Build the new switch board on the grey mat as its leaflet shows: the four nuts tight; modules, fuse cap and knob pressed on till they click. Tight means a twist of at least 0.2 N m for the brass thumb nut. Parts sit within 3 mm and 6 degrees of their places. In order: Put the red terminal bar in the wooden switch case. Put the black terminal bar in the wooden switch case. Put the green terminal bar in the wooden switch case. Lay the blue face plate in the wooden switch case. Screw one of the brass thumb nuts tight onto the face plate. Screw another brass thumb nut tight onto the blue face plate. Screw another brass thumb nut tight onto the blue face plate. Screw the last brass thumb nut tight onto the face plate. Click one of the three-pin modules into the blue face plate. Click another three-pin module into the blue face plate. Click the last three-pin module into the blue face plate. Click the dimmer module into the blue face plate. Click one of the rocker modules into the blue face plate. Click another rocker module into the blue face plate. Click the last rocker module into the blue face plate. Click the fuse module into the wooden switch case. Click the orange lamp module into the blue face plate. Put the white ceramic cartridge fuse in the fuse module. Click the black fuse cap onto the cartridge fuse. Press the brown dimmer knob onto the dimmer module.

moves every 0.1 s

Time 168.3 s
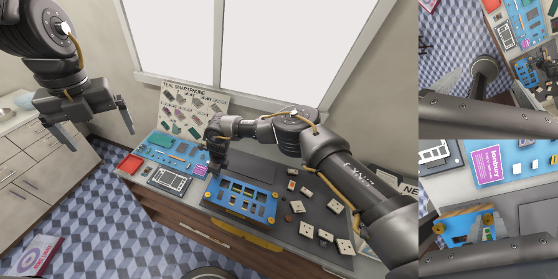C548 R507666352500600500537500593022e552568322 L439567313500600500590500544110e383488285

R499500500500566500500
R499500500500565500500
R499500500500566500500
R499500499500566500500e502508498
R499500499500567500500e502503499
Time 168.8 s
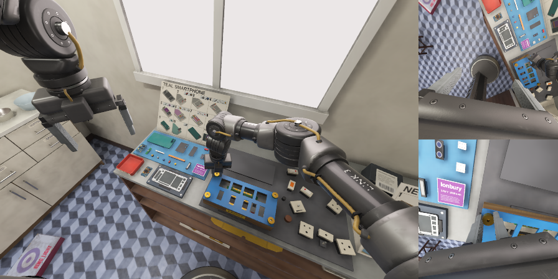C548 R507666352500600499600500495022e554575321 L439567313500600500590500544110e383488285

R499500499500566500500e501500500
R499500499500566500500e501501500
R499500499500566500500e500500500
R499500500500566500500e500500500
R499500500500566500500e500501500
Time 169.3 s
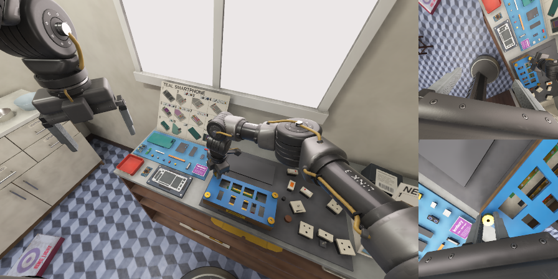C548 R507666352499600500549500413022e554576321 L439568313500600500590500544110e383488285

R499500500500566500500e500501500
R499500500500566500500e499500500
R499500500500566500500e499500500
R499500500500565500500e499500500
R499500500500566500500e499500500
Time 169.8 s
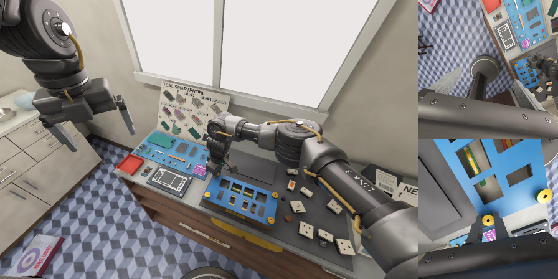C548 R507666352500600500434500425022e555576321 L439568313500600500590500544110e383488285

R499500500499563500500
R499500500499551500500
R499500500500536500514e499504499
R499500500500519500509
hold
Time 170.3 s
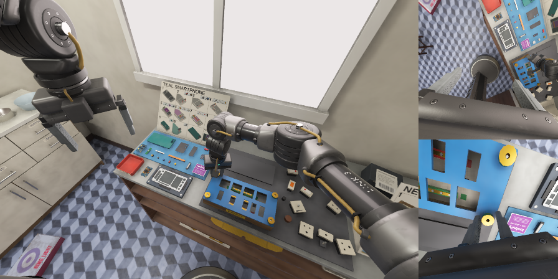C548 R507666352500600500400500491037e554577320 L439567313500600500590500544110e383488285

hold
R500500500500496500500
R501500500500475500500
R500500500500452500500
R500500500500437500500
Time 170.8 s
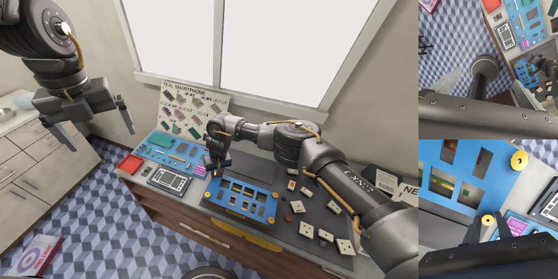C548 R507666352500600500407500463031e554576321 L439567313500600500590500544110e383488285

R500499500500434501500
R500499500500434501500e499483504
R500500499500433500500
R500500500501434500500
R500500500500434500500
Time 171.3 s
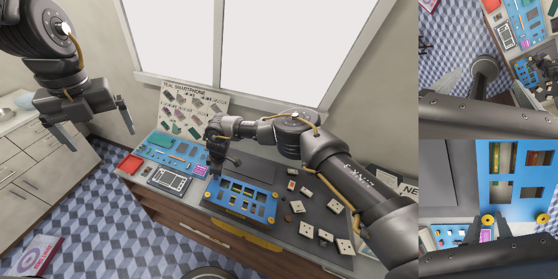C548 R507666351500600500483500401031e552569322 L439567313500600500590500544110e383488285

R501499500500435500500e494480502
R500500499500434500500
R500499500500434500500
R500500500500434500500e496493500
R501499500500434500500e500498500
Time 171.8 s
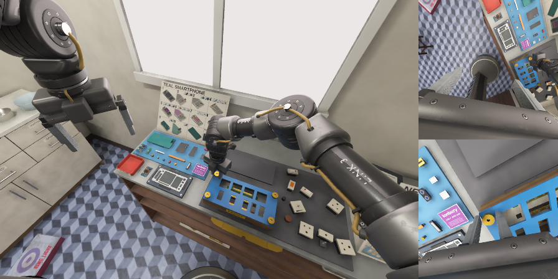C548 R507666352500600500587500451031e549561323 L439568313500600500590500544110e384488285

R500500500500434501500e502501500
R500500500500435501500e501499500
R500500500500434500500e500500499
R500500500501434500500e500499500
R500499500500433500500e500501500
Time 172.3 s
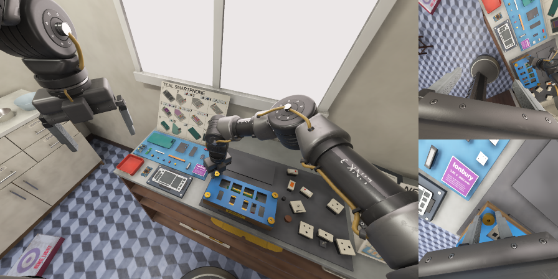C548 R507666351500600500582500557031e549561323 L439568313500600500590500544110e383488285

R500500500500433500500e502501499
R500500500500434500500e500501500
R500500500500434500500e500498499
R500500500500435500500e499499500
R500500500500434500500e499498500
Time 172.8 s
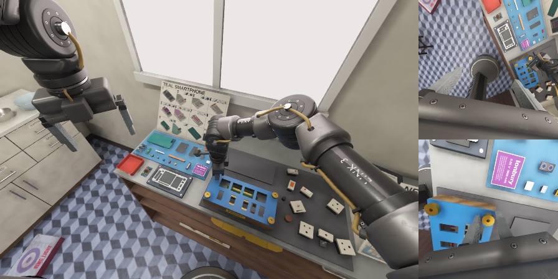C548 R507666352500600500495500600031e549561323 L439567313500600500590500544110e383488285

R500500500500436500500e499498500
R500499500500448500500
R500500499500465500483
R500500499500482500500
hold
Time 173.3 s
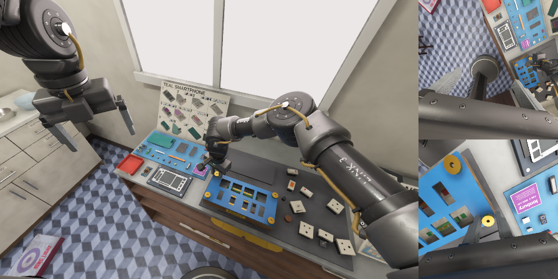C548 R507666351500600500421500561031e548559323 L439568313500600500590500544110e383488285

hold
hold
hold
hold
R500499501500500500490
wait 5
R500500501500525500500
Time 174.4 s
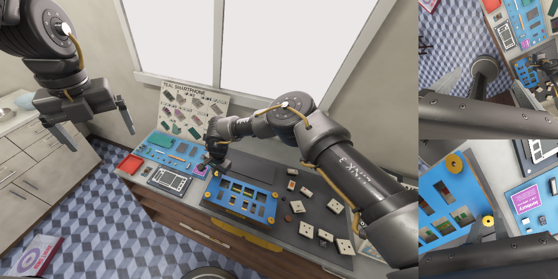C548 R507666351500600500420500560022e548559323 L439568313500600500590500544110e383488285

R500500501500550500500
R500500501500565500500
R500500500500566500500
R500500500500566500500
R500500500500566500500
